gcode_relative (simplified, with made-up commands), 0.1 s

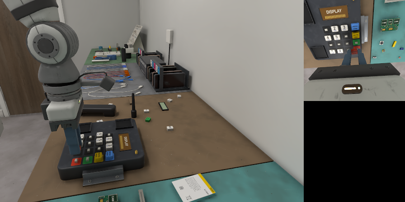R 367 -109 74, 1 0 -100, -23 -97 -1, 19. Base. Camera 369 -506 339, 39 83 -40, 90 -43 0

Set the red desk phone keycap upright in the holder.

G91 G1 X-1.6 Y-1.9 Z-2.1 A0.0 B0.0 C0.0 S13.7
